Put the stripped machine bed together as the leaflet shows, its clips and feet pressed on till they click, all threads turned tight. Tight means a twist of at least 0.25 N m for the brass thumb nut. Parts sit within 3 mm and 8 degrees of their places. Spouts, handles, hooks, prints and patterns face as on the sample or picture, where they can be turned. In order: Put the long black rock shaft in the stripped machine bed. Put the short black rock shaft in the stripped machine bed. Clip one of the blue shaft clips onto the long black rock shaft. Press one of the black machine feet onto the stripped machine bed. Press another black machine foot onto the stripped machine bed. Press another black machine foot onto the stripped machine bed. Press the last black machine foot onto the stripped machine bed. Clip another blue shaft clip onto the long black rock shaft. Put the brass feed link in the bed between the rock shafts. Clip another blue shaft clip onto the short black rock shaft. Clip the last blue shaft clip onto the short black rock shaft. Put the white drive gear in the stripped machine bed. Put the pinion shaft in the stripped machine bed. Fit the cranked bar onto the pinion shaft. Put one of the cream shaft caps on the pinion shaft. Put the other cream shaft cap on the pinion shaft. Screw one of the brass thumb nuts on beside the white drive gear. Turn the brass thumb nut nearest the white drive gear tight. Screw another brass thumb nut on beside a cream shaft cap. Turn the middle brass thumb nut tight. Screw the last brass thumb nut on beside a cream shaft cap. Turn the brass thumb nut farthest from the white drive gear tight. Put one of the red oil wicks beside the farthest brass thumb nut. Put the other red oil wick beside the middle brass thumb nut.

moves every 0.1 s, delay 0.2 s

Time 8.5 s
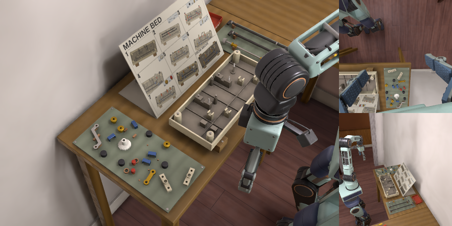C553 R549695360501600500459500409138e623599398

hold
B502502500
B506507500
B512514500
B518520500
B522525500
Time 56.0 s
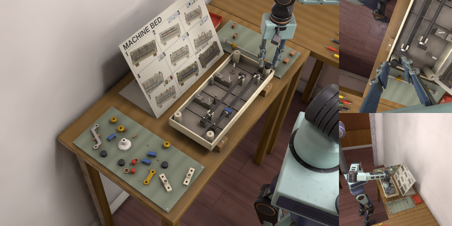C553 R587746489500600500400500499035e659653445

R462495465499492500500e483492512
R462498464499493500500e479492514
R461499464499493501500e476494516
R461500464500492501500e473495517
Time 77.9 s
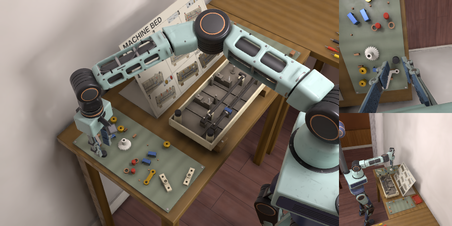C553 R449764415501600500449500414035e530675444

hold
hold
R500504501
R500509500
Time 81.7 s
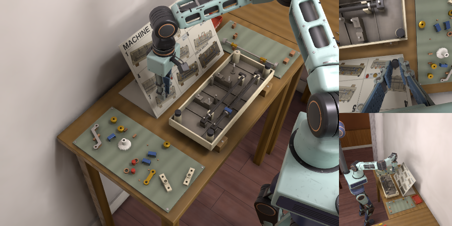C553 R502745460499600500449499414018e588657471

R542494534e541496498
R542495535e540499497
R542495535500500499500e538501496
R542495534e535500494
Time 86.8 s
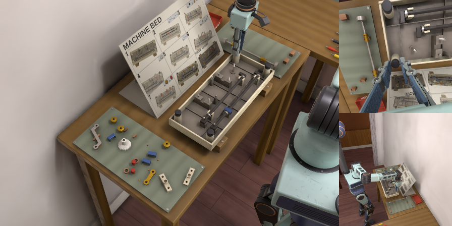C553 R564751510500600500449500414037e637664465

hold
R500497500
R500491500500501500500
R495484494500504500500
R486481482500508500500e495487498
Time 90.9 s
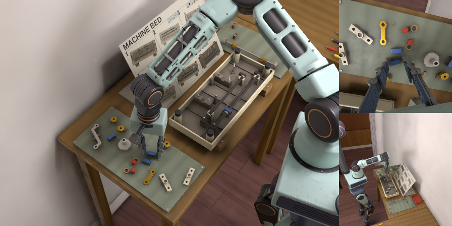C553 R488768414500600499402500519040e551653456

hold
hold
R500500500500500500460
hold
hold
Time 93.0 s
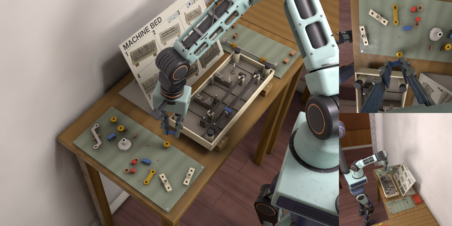C553 R506750423499600500404499530024e575637458

R543492528500505499500e550489496
R544494529500505499500e551492493
R543495529500506499500e549494491
R542496530500506499500e547496489
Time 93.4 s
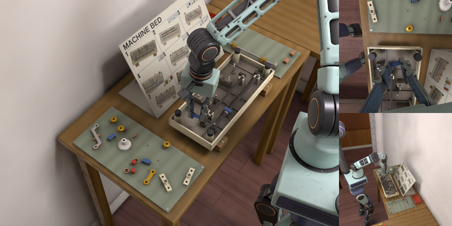C553 R528745436499600500408499538024e604630457

R542496532500506499500e546498487
R541497533500505499500e543501486
R540498534500505499500e540502485
R539499535501506499500e535504486
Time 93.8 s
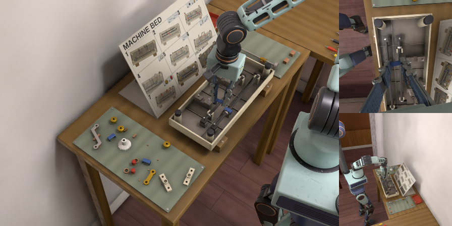C553 R544744448499600499411500546024e621630453

R539500536501506499500e532505486
R537502536500506499500e527506489
R536503538500506499500e523508491
R532507536501505499500e518510496
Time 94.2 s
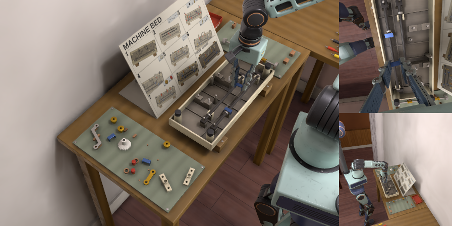C553 R562743463499600499415500553024e637632447

R528512533501505500500
R520514525501504500500
R510514513
R503511505501501499500
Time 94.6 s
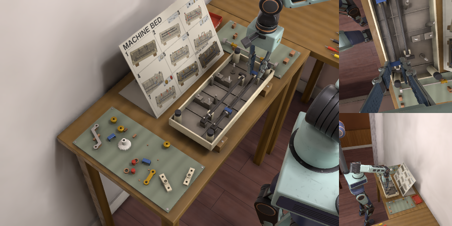C553 R576746479499600499420500560024e646637445

R500506502
R499503500
hold
hold
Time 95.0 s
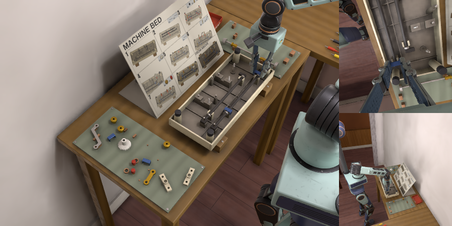C553 R578751483500600500421500562024e646639447

hold
R501501500
R501503500
R501504500
R500503500e501504502
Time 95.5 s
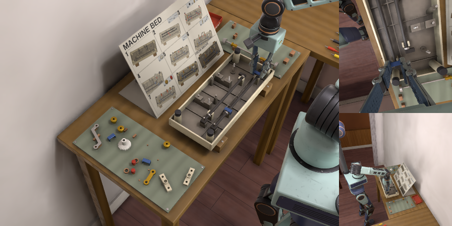C553 R579752483500600500421500562024e646639447

R500505499e501505503
R500506500e500504503
R500507500e499504503
R500507500e499504503
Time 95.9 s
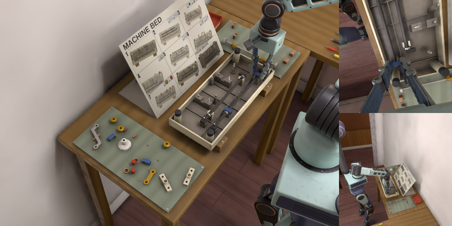C553 R579754483500600500421500562024e647641448

R500508500e499504504
R500509500e499504504
R500513500e499507505
R500516500
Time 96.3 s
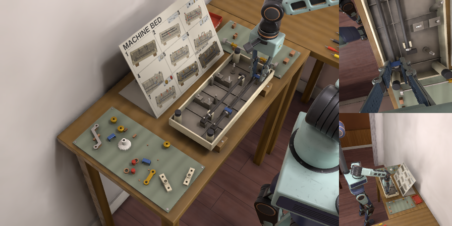C553 R579756483500600500421500562024e646642449

R500515500
R500513500
R500512500
hold
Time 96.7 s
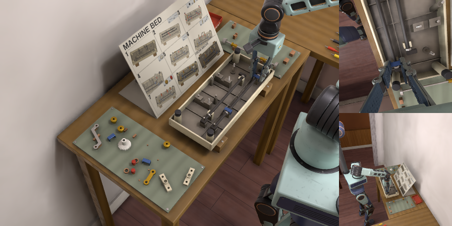C553 R579756483500600500421500562024e646642449

hold
R500508500
R500504500
R500501500
R500499500
hold
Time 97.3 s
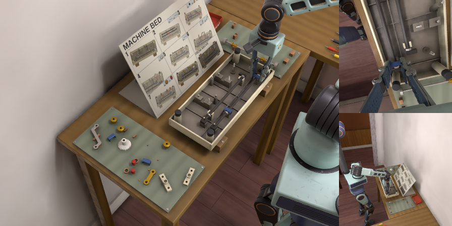C553 R579756483500600500421500562024e646641449

hold
R500501500
R500503500
R500502500
R500501500
hold
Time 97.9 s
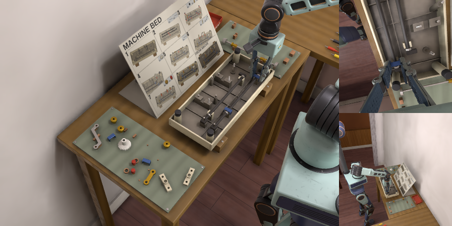C553 R579756483500600500421500562024e646641449

hold
R500501500500500500510
R500501500500500500507
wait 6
R500496500
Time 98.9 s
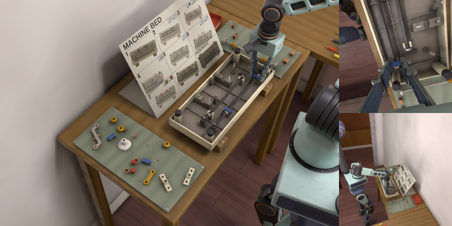C553 R579756483500600500421500562031e646641449

R500491500e502498497
R494485494e500494496
R483481484e493488496
R472482474500499500500e485485499
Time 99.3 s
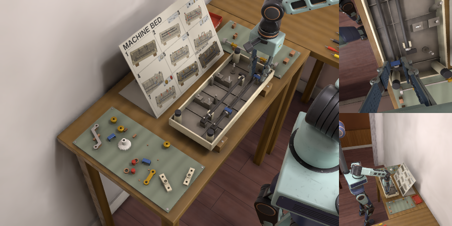C553 R579754483500600500421500562031e646641448

R465488468500498500500e479487504
R463493466499498500500e475489507
R461495464499498500500e471490509
R461496464500498500500e470492510
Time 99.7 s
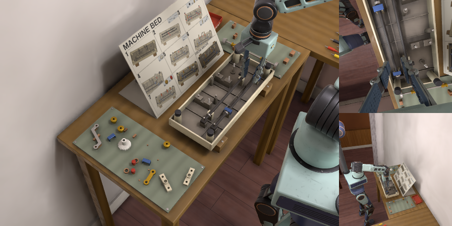C553 R566747471500600500420500560031e637633448

R461497463500498501500e467493511
R462498464499498501500e465494511
R462498464e462496510
R460499463499498501500e459497508
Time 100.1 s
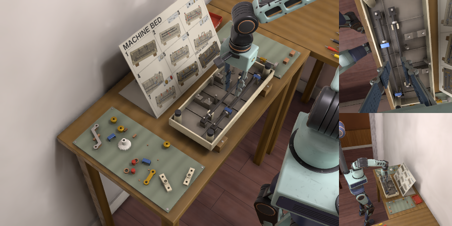C553 R551745456500600501419500558031e626630452

R461499464e457498506
R462499464500498500500e455500505
R462500464e454502504
R461501464499498501500e454503501
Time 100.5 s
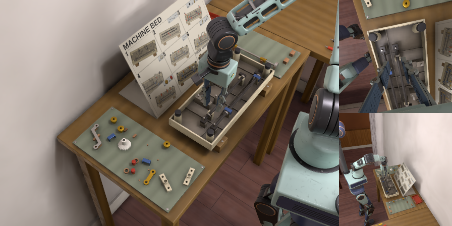C553 R532744438500600500417500556031e602628455

R461502464e453504499
R462503463499498501500e452506497
R462504464e452508494
R462506464500498501500e452511491
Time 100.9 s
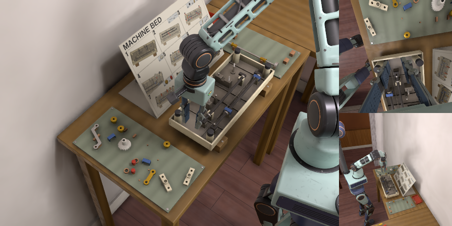C553 R517745424500600500416500554031e586630455

R462509465500498501500e453513489
R463514465500498501500e453516487
R464519466500498501500e453520486
R470525471
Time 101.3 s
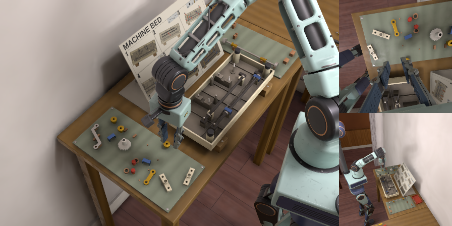C553 R501748408501600500414500552031e564634451

R478532479499498501500
R487531488
R494523495e488515499
R498513499e495510502
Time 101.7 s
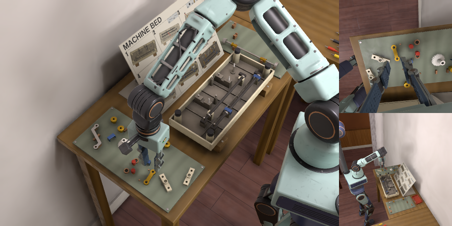C553 R487761395501600500413501549031e542646444

R501507501
R501503501
hold
hold
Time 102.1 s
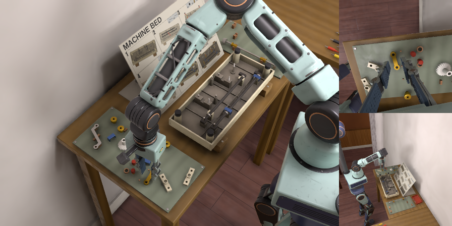C553 R486766394500600499413500549031e541649444

R500504500500500500491
R501508501
R501511501
R500512500
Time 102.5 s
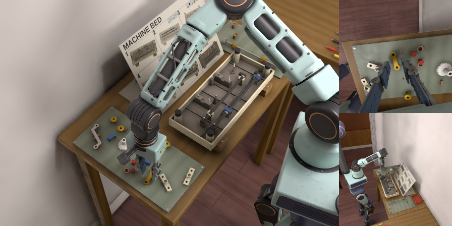C553 R487767394500600499413500549031e541649445

R499509499
R500506500
hold
hold
